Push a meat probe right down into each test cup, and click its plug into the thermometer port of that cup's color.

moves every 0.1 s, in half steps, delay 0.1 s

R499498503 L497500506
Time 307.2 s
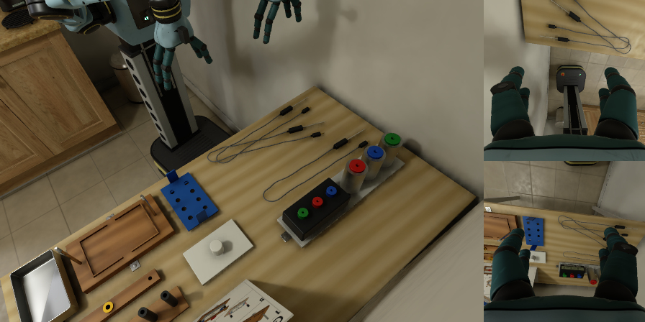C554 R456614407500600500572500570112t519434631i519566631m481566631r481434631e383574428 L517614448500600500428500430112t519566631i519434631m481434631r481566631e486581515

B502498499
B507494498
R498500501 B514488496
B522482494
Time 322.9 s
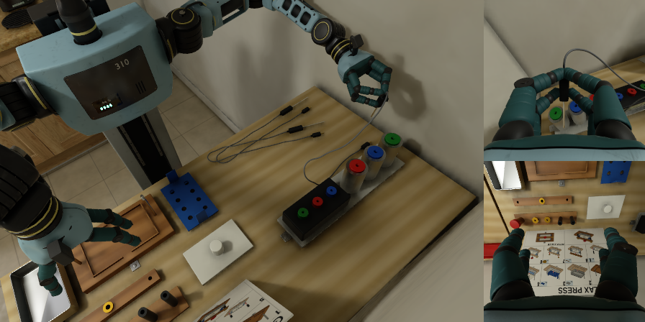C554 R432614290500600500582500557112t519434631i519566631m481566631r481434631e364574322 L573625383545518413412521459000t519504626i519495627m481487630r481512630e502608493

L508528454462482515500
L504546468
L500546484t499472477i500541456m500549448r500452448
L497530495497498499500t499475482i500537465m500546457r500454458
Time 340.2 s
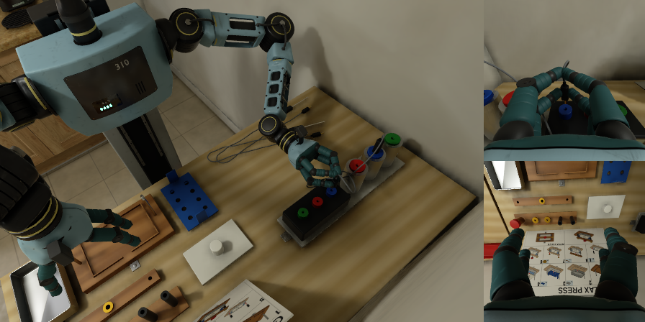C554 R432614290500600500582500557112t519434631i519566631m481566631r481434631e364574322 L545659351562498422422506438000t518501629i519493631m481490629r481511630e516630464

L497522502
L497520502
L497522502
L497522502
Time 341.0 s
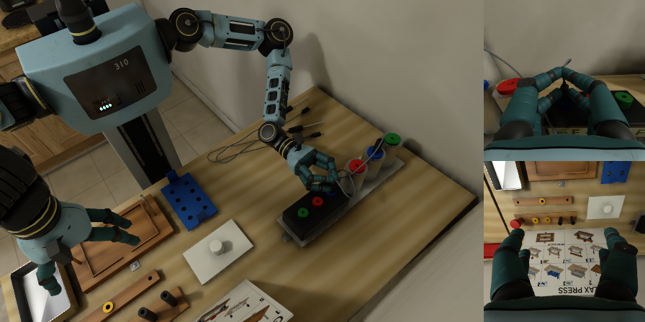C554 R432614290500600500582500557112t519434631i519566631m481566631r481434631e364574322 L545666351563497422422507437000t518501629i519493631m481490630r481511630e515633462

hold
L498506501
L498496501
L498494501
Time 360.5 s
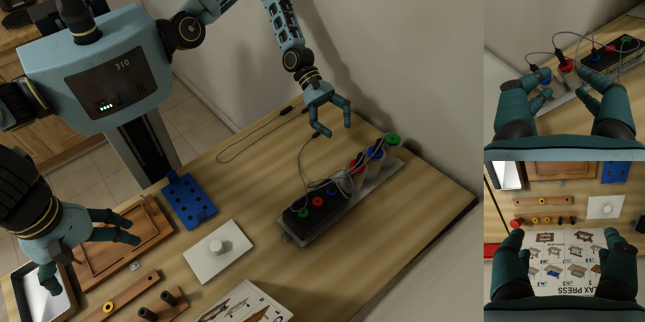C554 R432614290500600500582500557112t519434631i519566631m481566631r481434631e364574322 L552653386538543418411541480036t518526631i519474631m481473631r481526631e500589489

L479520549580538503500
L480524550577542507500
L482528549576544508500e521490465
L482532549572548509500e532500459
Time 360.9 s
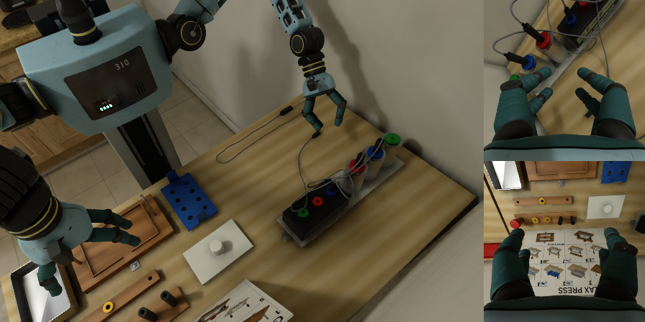C554 R432614290500600500582500557112t519434631i519566631m481566631r481434631e364574322 L548657394522576439411541518036t518526631i519474631m481473631r481526631e498578484

L483538547569550511500
L482540545564554512500
L483540542559552510500
L484540537550548511500
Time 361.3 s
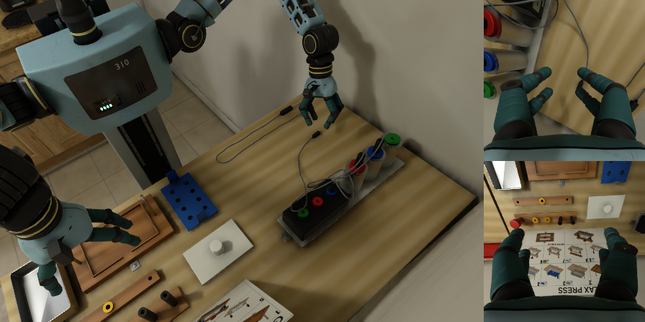C554 R432614290500600500582500557112t519434631i519566631m481566631r481434631e364574322 L545663403505595470420521556036t518526631i519474631m481473631r481526631e504579478

L486538531536538507500
L489534525524526505500e519508469
L491522517513516502500
hold
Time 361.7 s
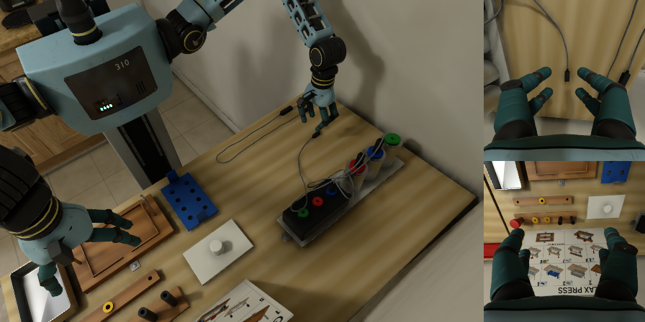C554 R432614290500600500582500557112t519434631i519566631m481566631r481434631e364574322 L543670409496600494435502576036t518526631i519474631m481473631r481526631e509582471

L495502503
hold
hold
hold
L498520501500498500500t500496500i500505500m500505500r500495500
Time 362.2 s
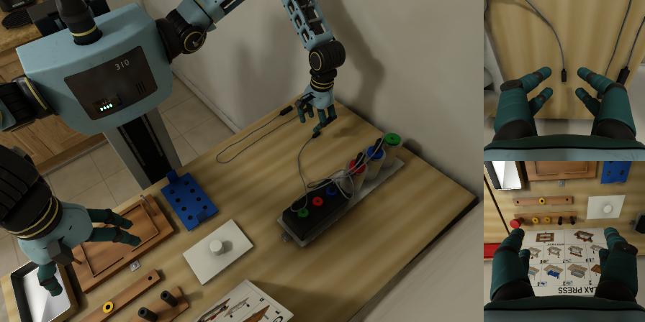C554 R432614290500600500582500557112t519434631i519566631m481566631r481434631e364574322 L543672410495600497438500578036t518526631i519474631m481473631r481526631e509582470

L501542502
L501564502500496500500t500496500m500505500r500495500
L501574502t500496500i500505500m500505500r500495500
L498570501t500496500i500505500m500505500r500495500
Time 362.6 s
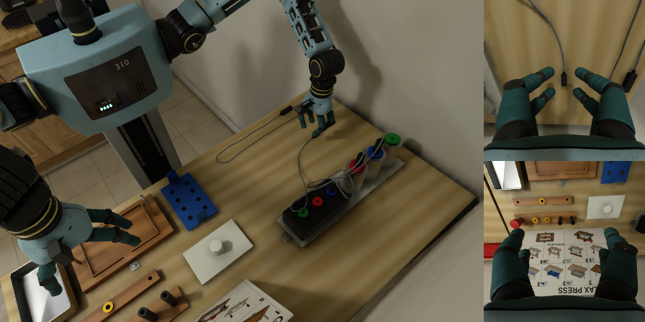C554 R432614290500600500582500557112t519434631i519566631m481566631r481434631e364574322 L543679410495600497437499577028t518522631i519478631m481478631r481522631e511584469

L498558501t500496500m500505500r500495500
L498542501t500496500i500505500m500505500r500495500
L497528502t500496500i500505500m500505500r500495500
Lt500496500m500505500r500495500e504504491
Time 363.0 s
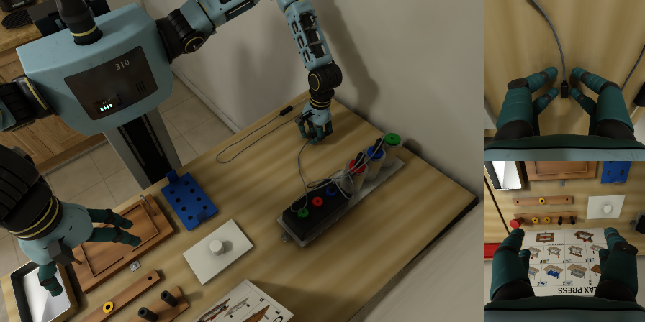C554 R432614290500600500582500557112t519434631i519566631m481566631r481434631e364574322 L543689410495600497436499577018t518517631i519483631m481484631r481516631e514590467

Lt500496500i500505500m500505500r500495500
Lt500496500i500505500m500505500r500495500
Lt500496500i500505500m500505500r500495500
Lt500496500i500505500m500500499r500499500
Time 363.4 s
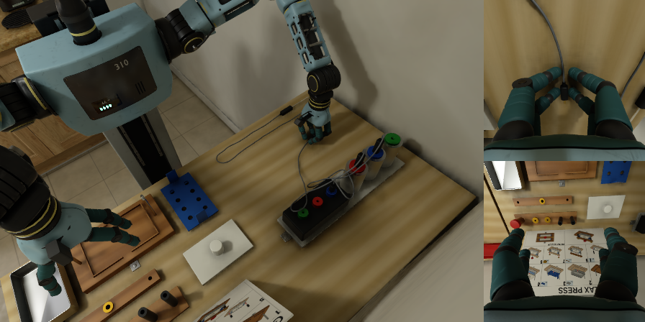C554 R432614290500600500582500557112t519434631i519566631m481566631r481434631e364574322 L543689410496600497436500577007t518513631i519489631m481487631r481514631e514590466

Lt500496500i500505500m500500499r500500499
Lt500496500i500505500
Lt500496500i500505500
L498504501t500496500i500505500m500499500
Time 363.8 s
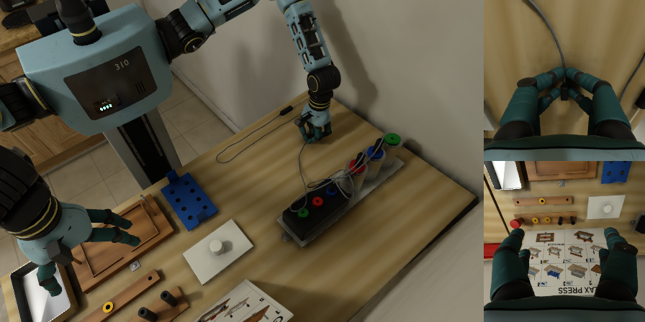C554 R432614290500600500582500557112t519434631i519566631m481566631r481434631e364574322 L543689410496600497436500577000t518508631i519494631m481487631r481514631e514590466

Lt500495500i500506500r500501501
Lt500494500
Lt500493500
Lt500489494i500517491m500512495r500487495
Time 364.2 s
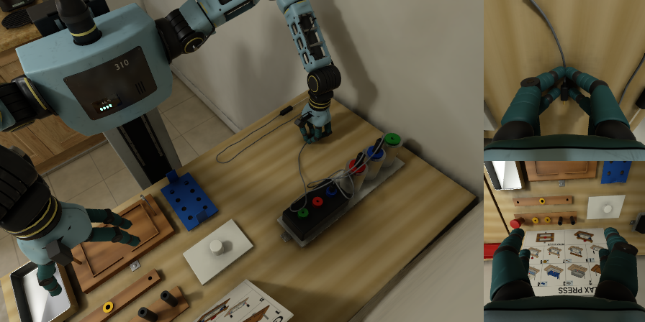C554 R432614290500600500582500557112t519434631i519566631m481566631r481434631e364574322 L543689410496600497436500577000t518507633i519495633m481486631r481514631e514590466

Lt500472481i500540468m500537477r500463476
Lt500461465i500551440m500549453r500450452
Lt500459460i500551431m500550444r500450443
Lt501460462m500549445r500450444
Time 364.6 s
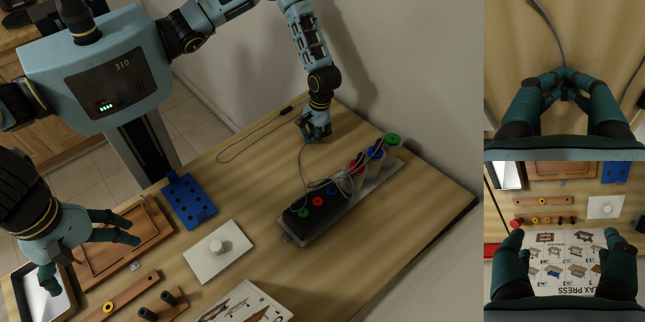C554 R432614290500600500582500557112t519434631i519566631m481566631r481434631e364574322 L543689410496600496436500577000t518504631i519496632m481490630r481511630e514590466

hold
hold
L496480500t500461463
L496454498
L497426486
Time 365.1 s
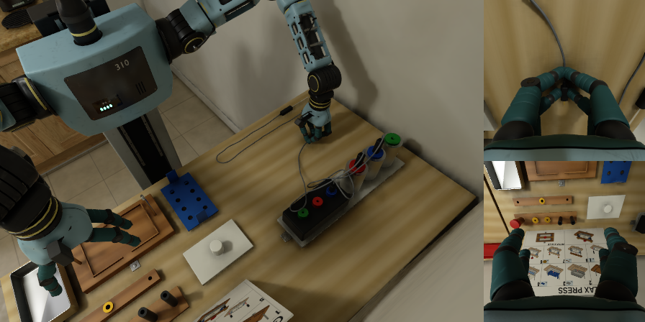C554 R432614290500600500582500557112t519434631i519566631m481566631r481434631e364574322 L543688410495600496436500577000t519504630i519495632m481490629r481511630e514590466

L495410475496498500500e485466506
L493406463479488500500e479476528
L491410457459476500500e472488555
L489422453441468501500e465502573
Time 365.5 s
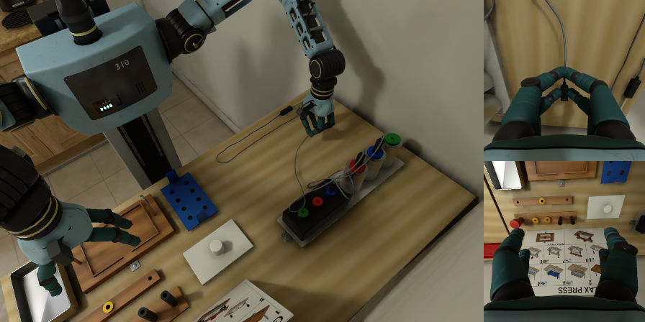C554 R432614290500600500582500557112t519434631i519566631m481566631r481434631e364574322 L543674405496599490434505575000t518504630i519495632m481490629r481511630e511585469

L488430451433464504500e462506575
L485440446427460505500e461506566
L483446443425458506500
L481452439423458507500
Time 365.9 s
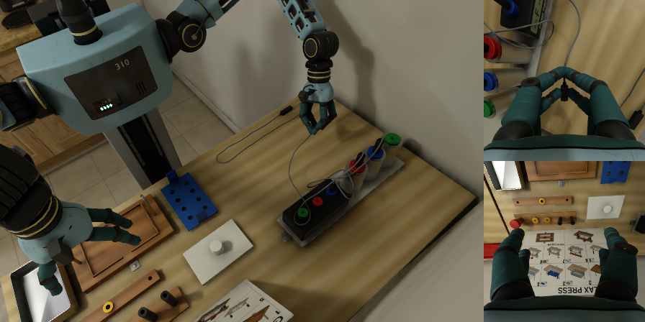C554 R432614290500600500582500557112t519434631i519566631m481566631r481434631e364574322 L541663396500589454420528553000t518503630i519495632m481490629r481511630e505585481

L479456436424458509500
L476462433425458510500
L476466433428456511500
L474472430431456512500
